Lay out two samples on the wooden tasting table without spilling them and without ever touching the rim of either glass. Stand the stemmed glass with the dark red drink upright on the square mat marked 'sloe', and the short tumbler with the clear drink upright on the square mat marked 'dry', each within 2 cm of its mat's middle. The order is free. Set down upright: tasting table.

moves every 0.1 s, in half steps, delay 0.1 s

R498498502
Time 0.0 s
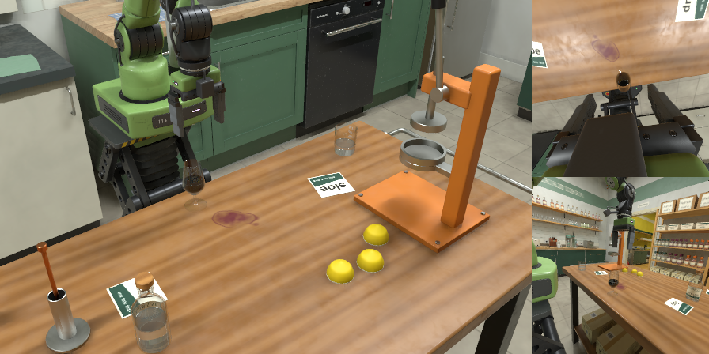C533 R464643510500600500421500438094e439551560

R495496495
R488492486496498497500
R473488471493494493500
R457484454488490488500
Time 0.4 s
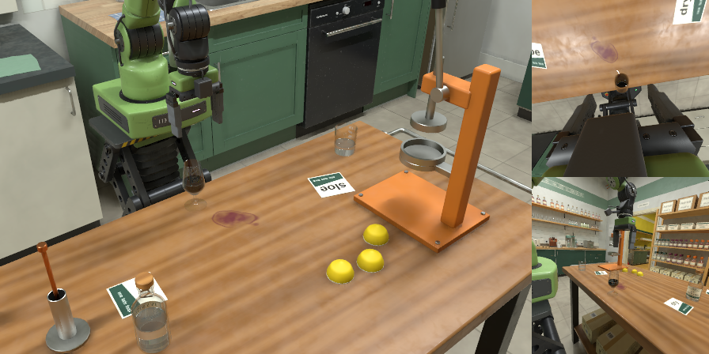C533 R461642507502600498423500437094e437551559

R448488450482486485500
R445498454477482480500
R449510469478480476500
R452520482478480476500
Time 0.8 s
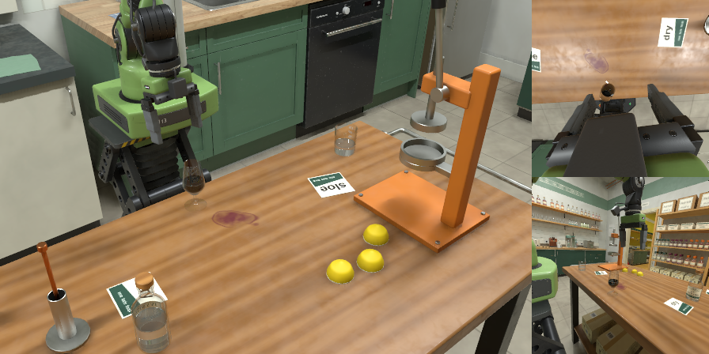C533 R451642497517597485431500427094e429549559

R457528492478480476500
R461532501478480474500
R466534508480480472500
R467538513480480472500
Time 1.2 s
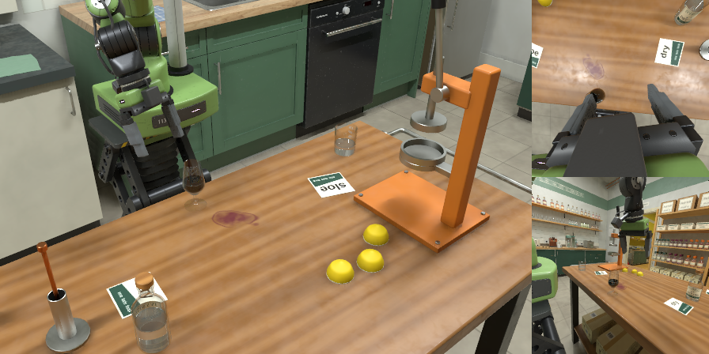C533 R443649497537589474443500418094e421550554

R470542521483480471500
R473544528485480471500
R474548534485480469500
R478554543485480469500
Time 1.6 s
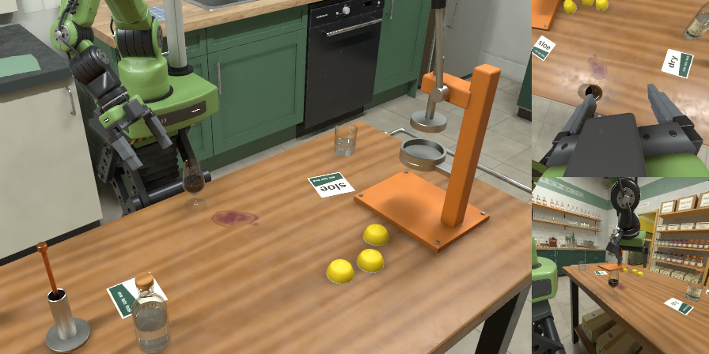C533 R437659502559576471455500410094e407560542

R484562554487480469500
R490568567487480469500
R498564571490482474500
R504558568493486481500
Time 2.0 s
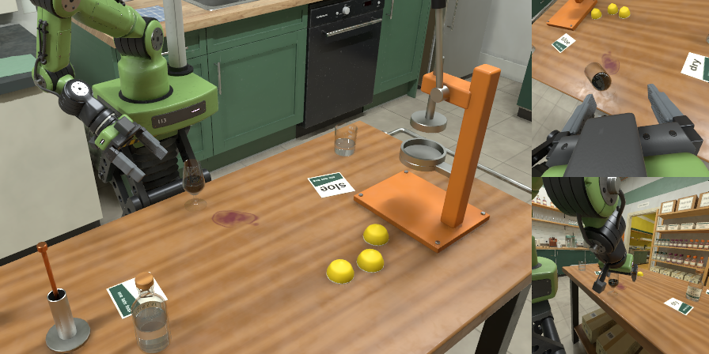C533 R435673514577559474468500405094e386581530

R508544556494490487500
R507528540497494491500
R508514522
R511504508
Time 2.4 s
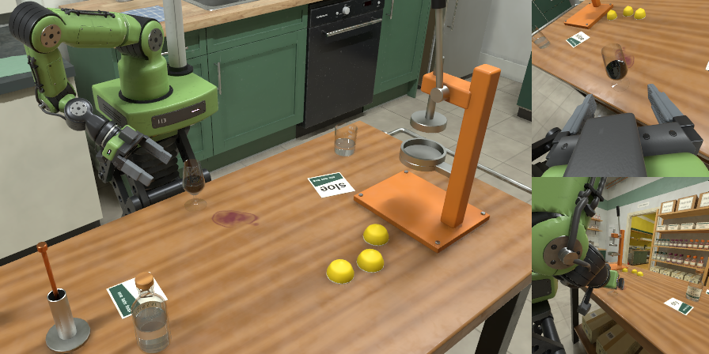C533 R437680523582553477472500404094e379594528

R510500500
hold
hold
hold
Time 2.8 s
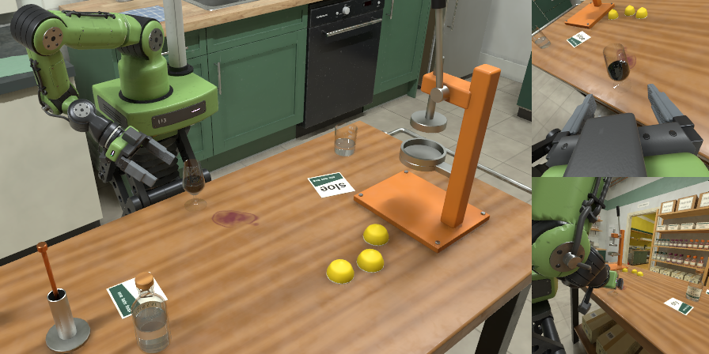C533 R438680522582553477473500404094e380594527

hold
hold
R500496502
R499496504
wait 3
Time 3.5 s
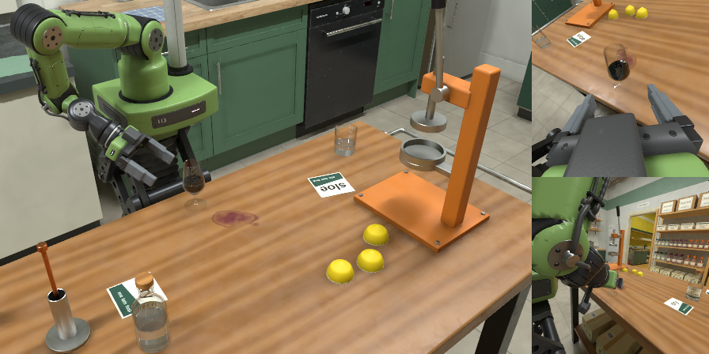C533 R438680523582553477473500404094e380594528

R506502499
R517508495
R534518490
R549526488
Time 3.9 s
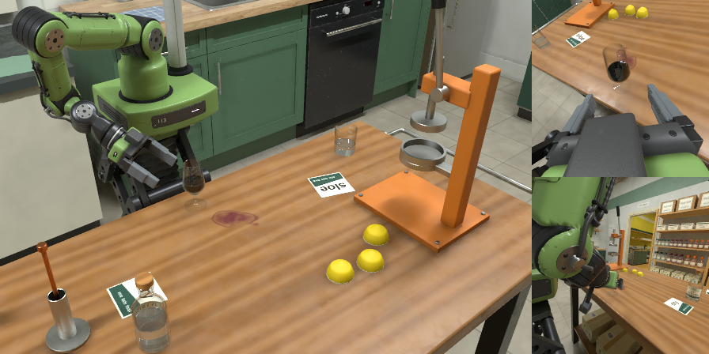C533 R441682521582553477473500404094e382596525

R562524484
R564518483
R557510486
R548506490
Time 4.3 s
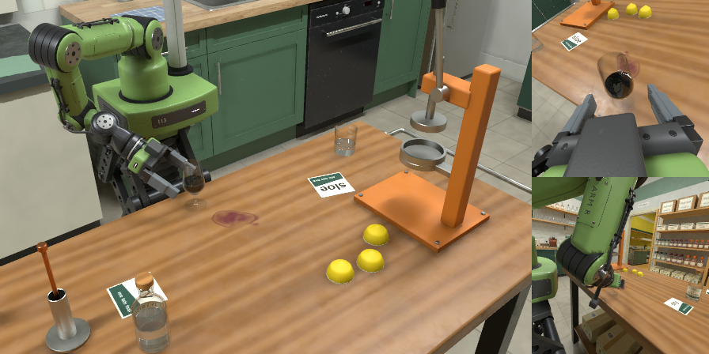C533 R454687518582553477473500404094e392602520

R536502494
R523500496
R511498498
hold
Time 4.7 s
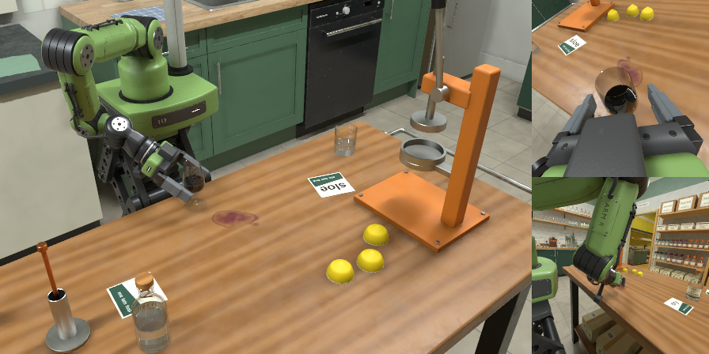C533 R460688516582553477473500404094e397603518

hold
R500496502498500500460
R500496502500500500460
R500498502500500500460
hold
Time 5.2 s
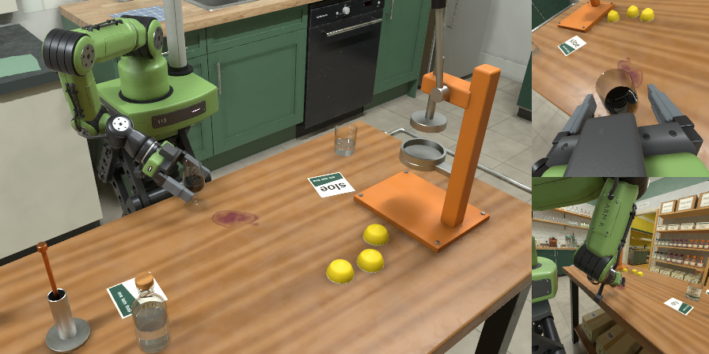C533 R460687516582553477473500404094e397603518

hold
R498498502500500500460
R498498502500500500460
R498498502500500500460
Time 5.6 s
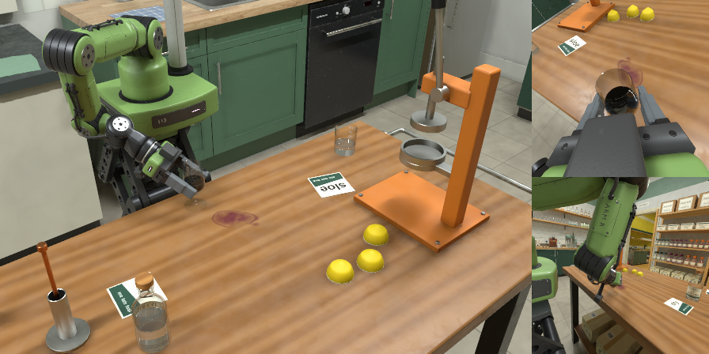C533 R460688516582553477473500404054e397603518

R500498500500500500460
R500498500500500500490
R500496502498500500490
R500486502498500500490
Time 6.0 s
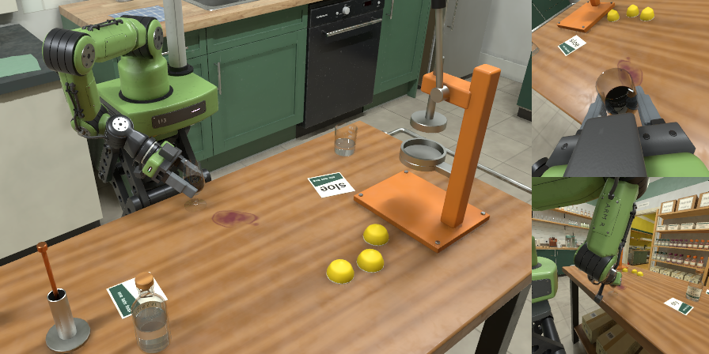C533 R460688516582553477473500404053e397603518

R502474502
R510458502
R518446501500502500500
R522456500
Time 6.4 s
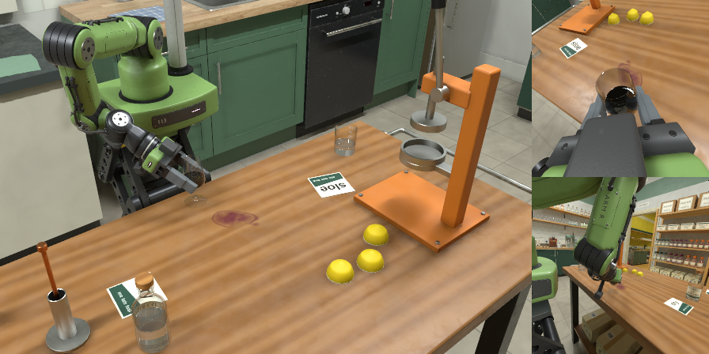C533 R461682516581553476472500404053e399595520

R520474499
R512488500500500498500
hold
hold
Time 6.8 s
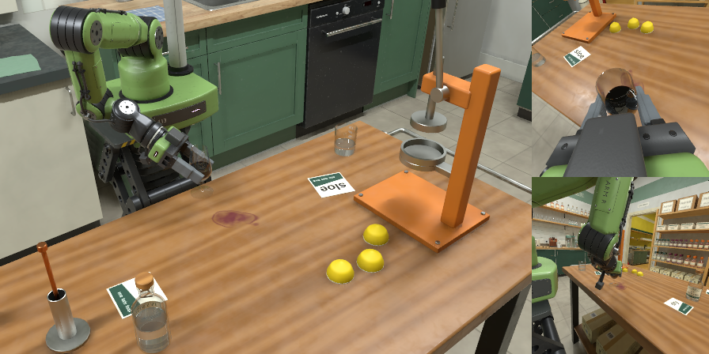C533 R465677516581553476472500404053e402592520

hold
R508496501
R518496499
R535498498500502500500
